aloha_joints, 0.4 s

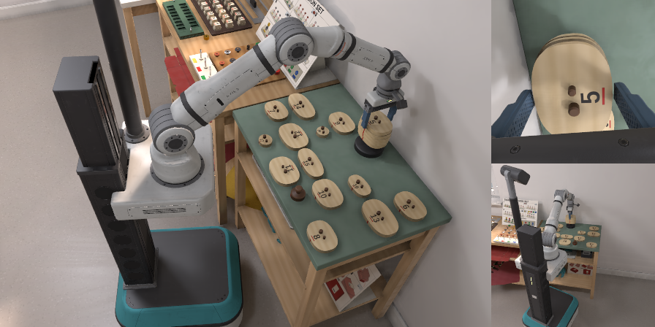R joints -12 51 68 0 61 86, 722 144 131, 0 0 -100, -96 -29 0, 89. Torso joints 486. Base. Camera 183 -897 1156, 6 65 -76, 100 -8 1
[-0.214, 0.886, 1.188, -0.002, 1.063, 1.494, 0.81, 0.486, 0.000, 0.000, 0.000]

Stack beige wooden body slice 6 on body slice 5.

[-0.135, 0.864, 1.155, -0.002, 1.120, 1.406, 0.81, 0.486, 0.000, 0.000, 0.000]
